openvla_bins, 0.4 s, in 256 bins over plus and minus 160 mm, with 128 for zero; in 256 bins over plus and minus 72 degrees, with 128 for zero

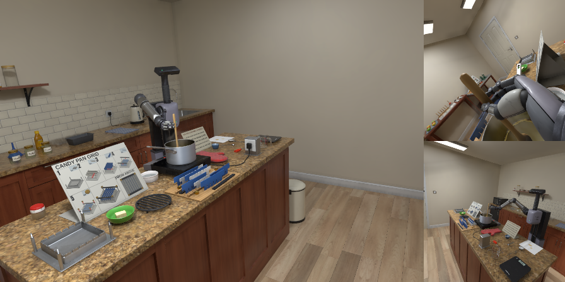R -244 -101 1865, 91 9 -41, -42 30 -86, 10, tips 15 24 105, 23 46 105, 5 47 106, -9 37 46. Base. Camera 657, -8 -96 -26

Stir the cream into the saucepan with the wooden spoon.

135 133 105 128 128 128 0 128 128 128 128 128 128 128 125 126 128 128 128 128 128 128
